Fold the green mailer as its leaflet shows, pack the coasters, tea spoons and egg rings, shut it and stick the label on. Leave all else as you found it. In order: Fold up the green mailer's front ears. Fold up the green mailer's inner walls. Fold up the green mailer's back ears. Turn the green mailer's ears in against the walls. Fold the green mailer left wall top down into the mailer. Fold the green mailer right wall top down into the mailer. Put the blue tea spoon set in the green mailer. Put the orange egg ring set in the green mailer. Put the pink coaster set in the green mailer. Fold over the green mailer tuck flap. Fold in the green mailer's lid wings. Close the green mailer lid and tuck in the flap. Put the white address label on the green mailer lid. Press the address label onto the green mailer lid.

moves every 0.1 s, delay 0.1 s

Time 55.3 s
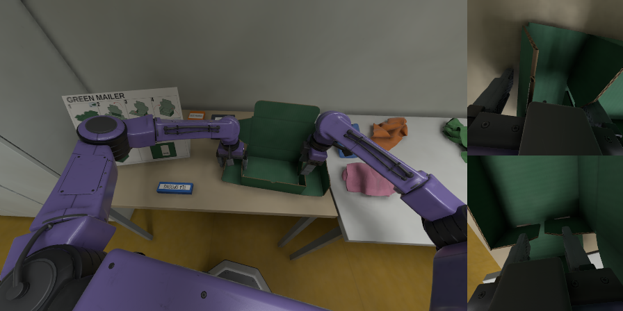C552 R567637345495600502519499598052e612588272 L499653357508600499598491481094e422574322 E513552

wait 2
L505498499499500494500
L509493498498500489500
L509485498497500485500
L509478499497500486500
L510473499497500486500
L514471498498499487500e486500496
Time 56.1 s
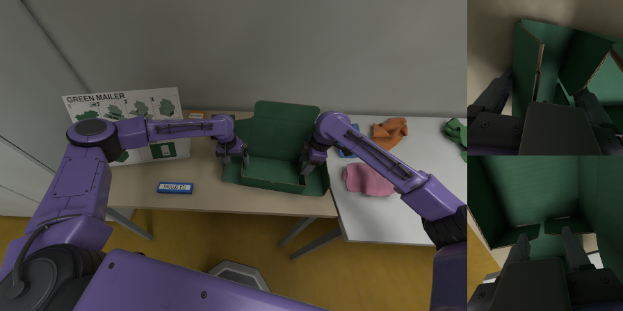C552 R567637345495600502519499598052e612588272 L502647356526597495595474482094e415574320 E513552

L520472497501498486500e486501496
L524474496504497485500e487501495
L527479496507496485500e489500496
L528483496509494486500e491501497
L527486496510493487500e492501497
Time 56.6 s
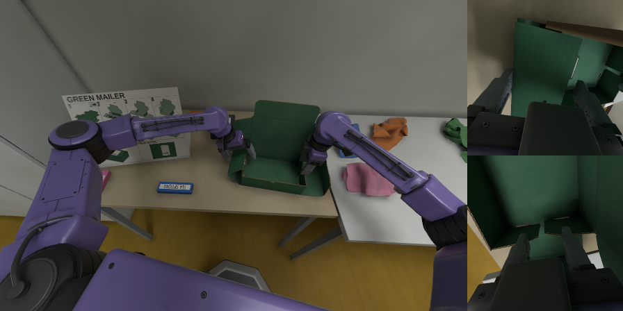C552 R567637345495600502519499598052e612588272 L510635354546589502588454484094e410574318 E513552

L522489497511492489470e493500497
L510498499512492493500e491500496
L498508500513492497500e489501495
L496517500513493504500e499502500
L498523500513494511494e513502507
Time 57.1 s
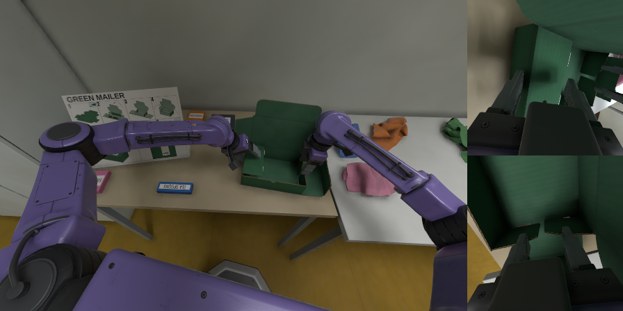C552 R567637345495600502519499598052e612588272 L515632353555580522583447484064e407574317 E513552

L502523500512495516500
L502521501511496517492
L500517502509497515500
L500514502507499513497
L499512502506499511500
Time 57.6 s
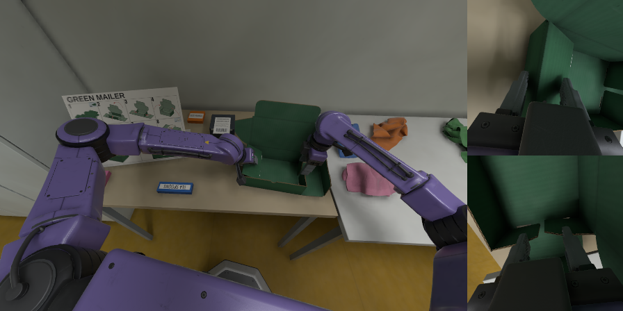C552 R567637345495600502519499598052e612588272 L514641353534584543594471483048e417573321 E513552

L499512502506499511490
L497514502506499513488
L496515502507499515490
L492513507505500514490e518501504
L488510511503500512471e510500502
